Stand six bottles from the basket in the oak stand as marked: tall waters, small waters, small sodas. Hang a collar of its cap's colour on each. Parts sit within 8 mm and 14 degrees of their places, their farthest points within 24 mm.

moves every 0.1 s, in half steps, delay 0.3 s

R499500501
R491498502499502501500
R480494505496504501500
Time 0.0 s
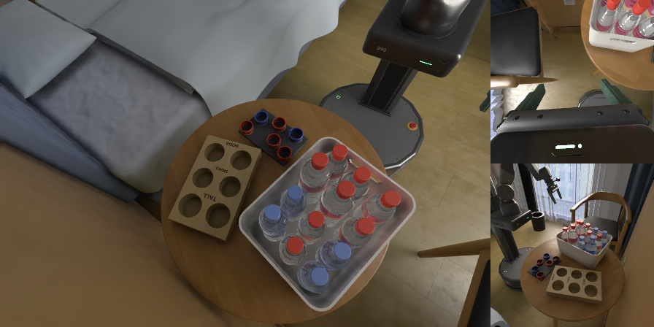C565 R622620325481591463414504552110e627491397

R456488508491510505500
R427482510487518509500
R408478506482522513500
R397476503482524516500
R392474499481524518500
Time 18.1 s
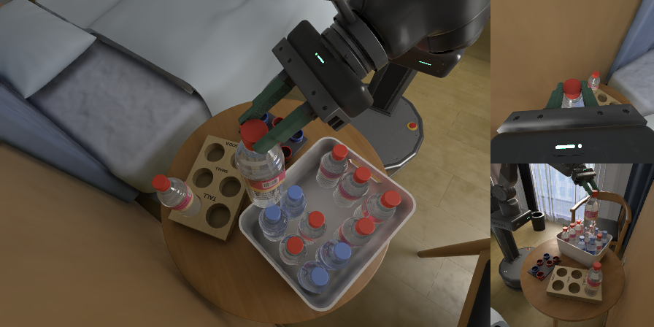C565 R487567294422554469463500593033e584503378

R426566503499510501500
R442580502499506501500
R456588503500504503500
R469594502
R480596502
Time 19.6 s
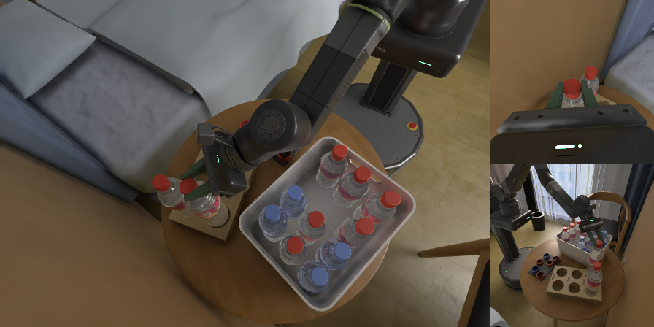C565 R455614294418554479474500597033e556533362

R501518501
R503518503
R503518503
R504522502
R503526500
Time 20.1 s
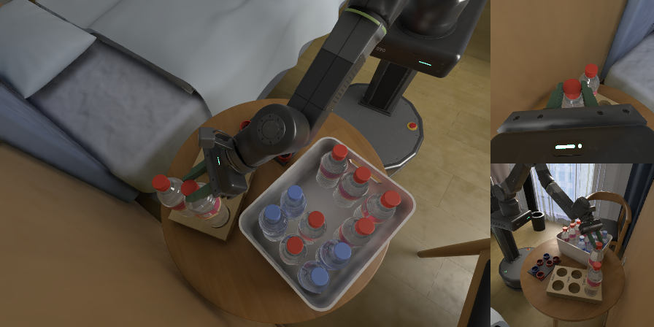C565 R455618294418554479474500597033e554535362

R503530500
R503522503
R503516503500500500524
R503504500
hold
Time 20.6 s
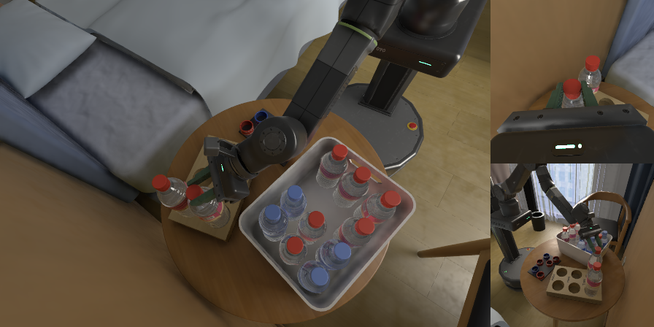C565 R455626295418554479474500597033e552539360

R503500500
hold
hold
hold
R511490503
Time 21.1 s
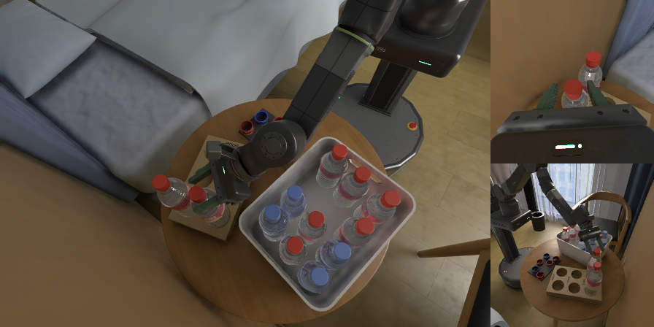C565 R455627294418554479475500597057e552540360

R524480505
R548468505
R572466504500498500500
R591470501499494501500
R602478498499490501500
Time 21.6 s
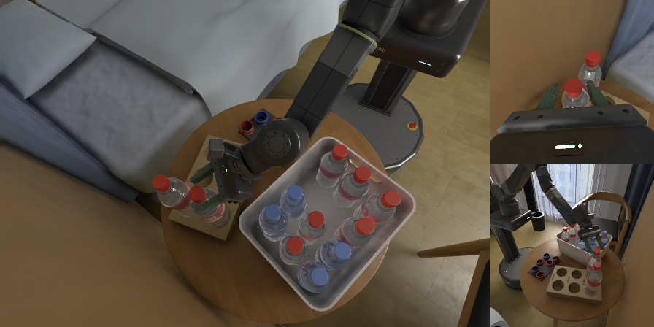C565 R457625295418554479474500597057e553538361

R605486496500488503500
R606492494500488503500
R608498493500486500500
R609502491500484500500
R608506490499484501500
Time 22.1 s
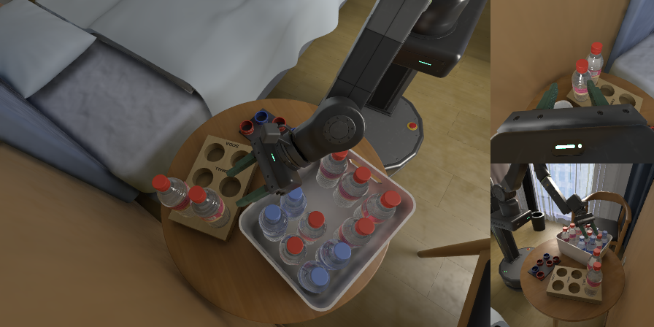C565 R482619294419552473468500595057e565523364

R607510489499484501500
R603518484499484501500
R594530481499486501500
R566544477500490500500
R536550477500494500500
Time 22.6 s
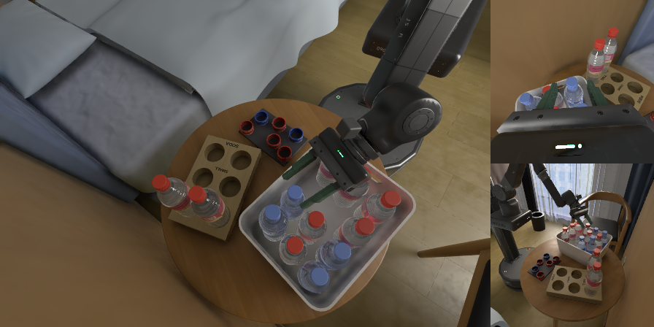C565 R514620291424551460453500588057e578516363

R509542483
R498526491
R494510497
hold
R500498503
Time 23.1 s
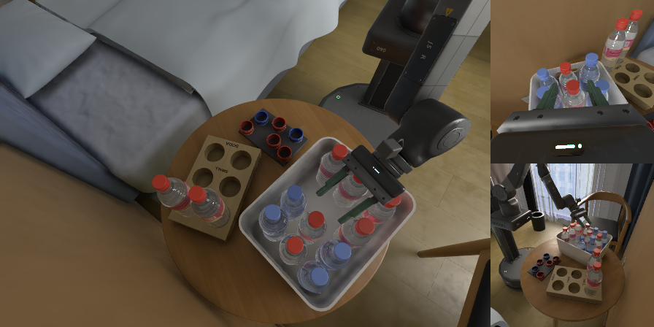C565 R526632285426550455448500585057e579523355

hold
hold
hold
R499498501
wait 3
R494508500
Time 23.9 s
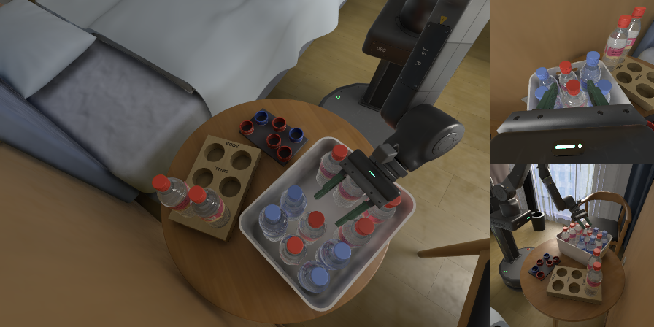C565 R526632285426550455448500585057e579523355

R487518495
R481532491
R479538486
R482530489
R487518495500500500474
R494508500
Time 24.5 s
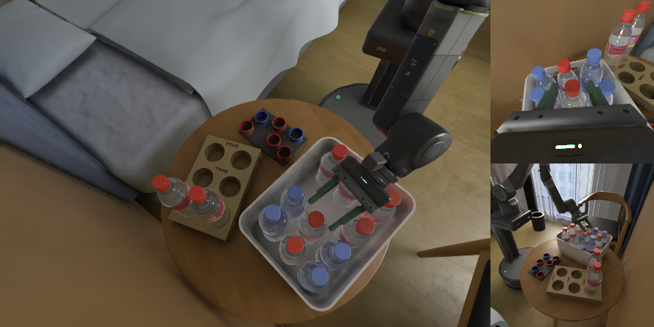C565 R522638283426550455448500585057e576527353

hold
R500498500
hold
R501498501
hold
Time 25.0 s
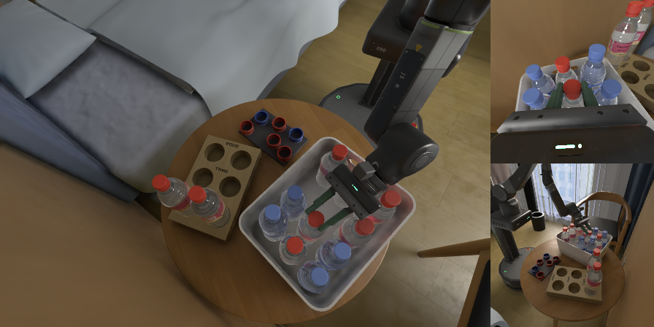C565 R520642282426550455448500585034e573532350

hold
hold
R501488501500500500497
R501476501
R501452501
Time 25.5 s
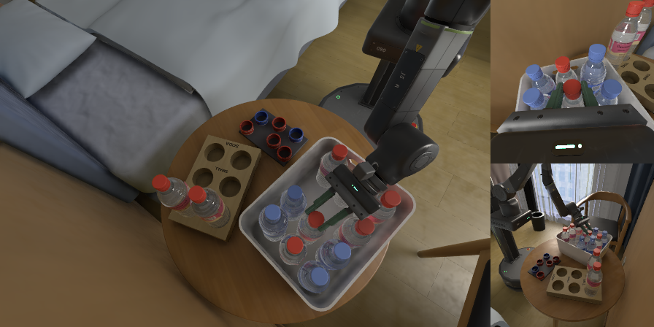C565 R520642282426550455448500585034e573532350

R501430501
R500410503
R500398503
R501390501
R501390501
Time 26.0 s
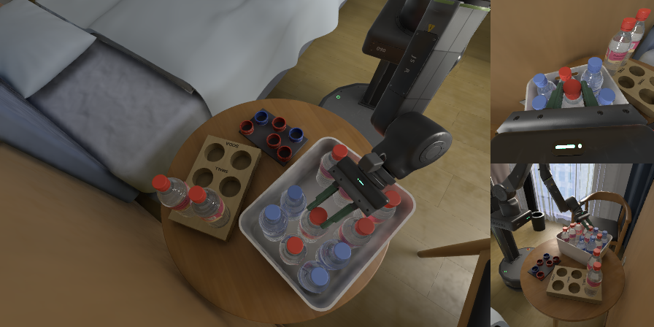C565 R520628282427551455448500585033e578522357

R501390501
R500392503499500501500
R494400505
R485412511
R458432525499504501500
